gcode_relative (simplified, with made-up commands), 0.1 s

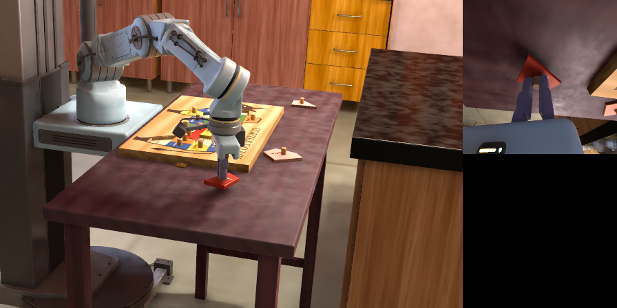R 551 -507 45, 0 0 -100, -39 92 0, 11. Base. Camera 846 -1803 575, -20 92 -35, 97 23 5

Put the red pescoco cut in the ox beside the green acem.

G91 G1 X-0.9 Y8.7 Z12.2 A0.0 B0.0 C1.9 S8.4
